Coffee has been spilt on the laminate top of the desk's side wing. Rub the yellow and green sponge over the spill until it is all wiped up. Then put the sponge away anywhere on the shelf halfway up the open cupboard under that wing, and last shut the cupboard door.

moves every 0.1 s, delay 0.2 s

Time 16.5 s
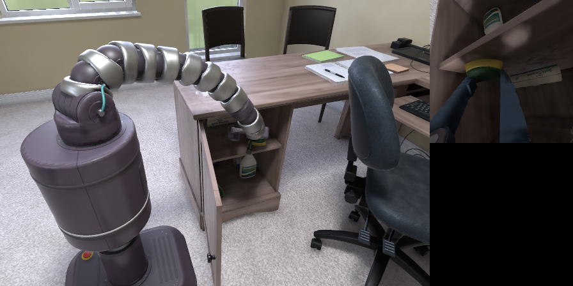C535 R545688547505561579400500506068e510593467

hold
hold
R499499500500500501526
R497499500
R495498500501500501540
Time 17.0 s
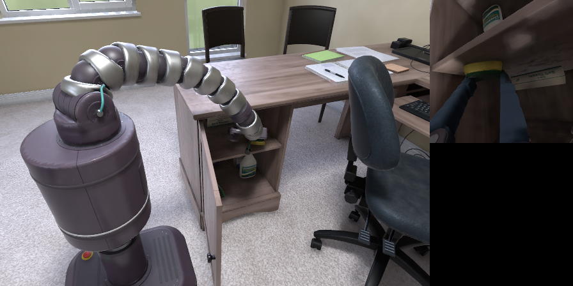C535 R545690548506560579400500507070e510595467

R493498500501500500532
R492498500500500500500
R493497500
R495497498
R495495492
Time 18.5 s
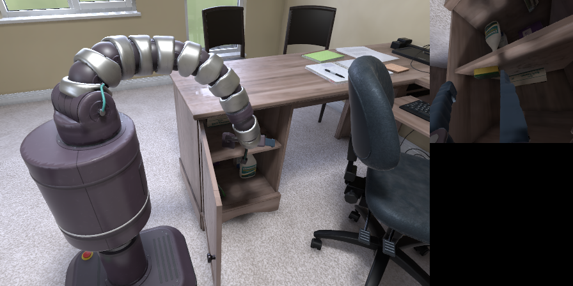C535 R539684523506560580400500508116e511583451

hold
R502495491499501500492
R504491480499501500472
R507486468498502501500
R509482460497503501473
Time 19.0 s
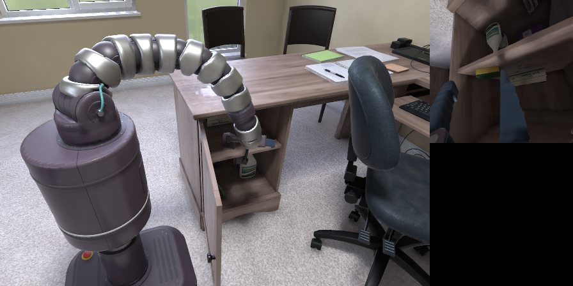C535 R539683520507561579400500509106e513581449

R510478454496503501500
R509478451496502501477
R507475449496502501500e510470449
R504475450496502502485e508468448
R502474449496502502500e505468448
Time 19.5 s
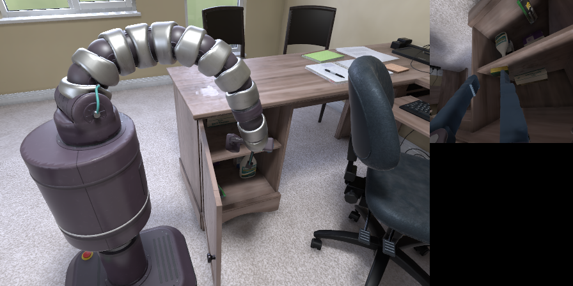C535 R545672493512566574401500516055e516565423

R499473449496502502493e501468449
R496474450497502502500e498470450
R495472450497501501495
R492473451497500502500
R493472450497501502495
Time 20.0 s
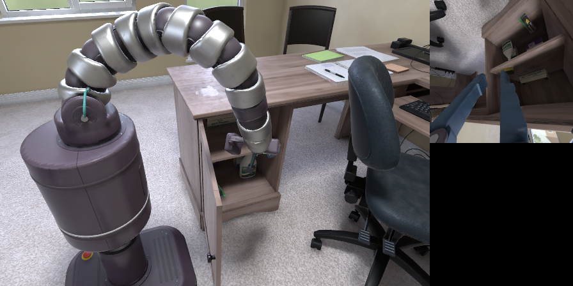C535 R544659466516571568403501522033e514549393

R491473450497501503500
R492472451497501503495
R491474451497501503500
R490473451497501502495
R490473452497501502500
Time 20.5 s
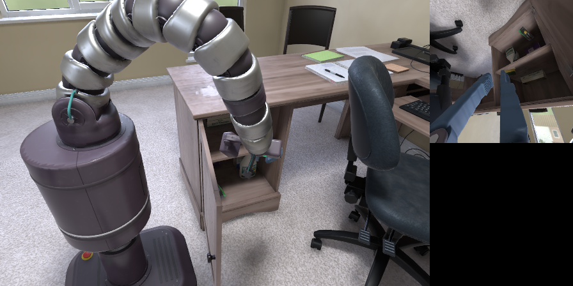C535 R541646442518575564404501527023e508535376

R491473451497502503495
R492472450497502503500e488465487
R489473451497502502496e487467489
R485474452497501502500
R479475455498501502500
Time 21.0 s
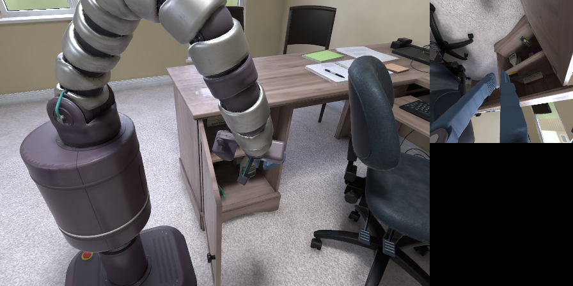C535 R536631415520579559405500531010e497518362

R471479459498501502500
R463482464498501502500
R455485471e467482486
R450490478499500502503
R447495484500499502503
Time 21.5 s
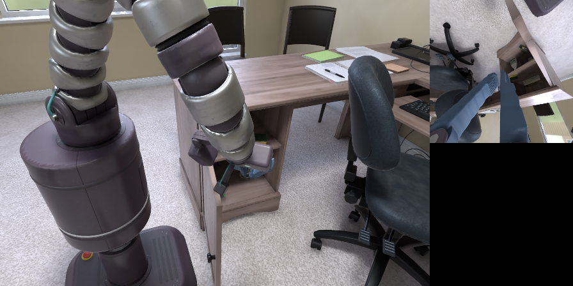C535 R521620392522581554406501535008e481504351

R444497489500498502496
R445501490e467496489
R447505492e471500489
R459516493e482512484
R473527497e495524481
